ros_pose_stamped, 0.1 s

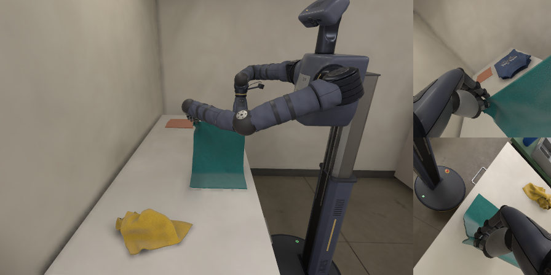R 335 -199 1100, 0 -47 -89, -1 89 -47, 0, tips 16 33 124, 22 48 125, 3 47 125, -13 47 122, -28 49 109. L 581 -198 1100, 0 -47 -88, 0 88 -47, 0, tips 16 -37 124, 22 -52 126, 3 -48 126, -13 -47 122, -27 -49 109. Base. Camera 479 995 1487, 4 -93 -38, -100 -4 0
right_pose: {position: {x: 0.3351, y: -0.1988, z: 1.0995}, orientation: {x: 0.004, y: -0.971, z: 0.240, w: 0.000}}
right_gripper: {position: 0.0000}
right_thumb: {thumb_x: 0.0157, thumb_y: 0.0334, thumb_z: 0.1244}
right_index: {index_x: 0.0216, index_y: 0.0479, index_z: 0.1249}
right_middle: {middle_x: 0.0034, middle_y: 0.0469, middle_z: 0.1251}
right_ring: {ring_x: -0.0127, ring_y: 0.0472, ring_z: 0.1217}
right_little: {little_x: -0.0276, little_y: 0.0486, little_z: 0.1093}
left_pose: {position: {x: 0.5813, y: -0.1982, z: 1.1002}, orientation: {x: -0.001, y: 0.971, z: -0.241, w: 0.001}}
left_gripper: {position: 0.0000}
left_thumb: {thumb_x: 0.0160, thumb_y: -0.0367, thumb_z: 0.1244}
left_index: {index_x: 0.0225, index_y: -0.0516, index_z: 0.1261}
left_middle: {middle_x: 0.0034, middle_y: -0.0485, middle_z: 0.1260}
left_ring: {ring_x: -0.0125, ring_y: -0.0473, ring_z: 0.1219}
left_little: {little_x: -0.0272, little_y: -0.0491, little_z: 0.1093}
base: {forward: 0.0000, left: 0.0000, turn_left: 0.000}

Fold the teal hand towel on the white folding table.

right_pose: {position: {x: 0.3348, y: -0.2126, z: 1.0835}, orientation: {x: 0.005, y: -0.969, z: 0.249, w: 0.003}}
right_thumb: {thumb_x: 0.0214, thumb_y: 0.0783, thumb_z: 0.0991}
right_index: {index_x: 0.0171, index_y: 0.0228, index_z: 0.1115}
right_middle: {middle_x: 0.0057, middle_y: 0.0340, middle_z: 0.1174}
right_ring: {ring_x: -0.0127, ring_y: 0.0471, ring_z: 0.1217}
left_pose: {position: {x: 0.5822, y: -0.2116, z: 1.0851}, orientation: {x: -0.002, y: 0.969, z: -0.245, w: 0.003}}
left_thumb: {thumb_x: 0.0217, thumb_y: -0.0815, thumb_z: 0.0983}
left_index: {index_x: 0.0171, index_y: -0.0230, index_z: 0.1106}
left_middle: {middle_x: 0.0056, middle_y: -0.0341, middle_z: 0.1178}
left_ring: {ring_x: -0.0125, ring_y: -0.0478, ring_z: 0.1218}
left_little: {little_x: -0.0271, little_y: -0.0490, little_z: 0.1093}
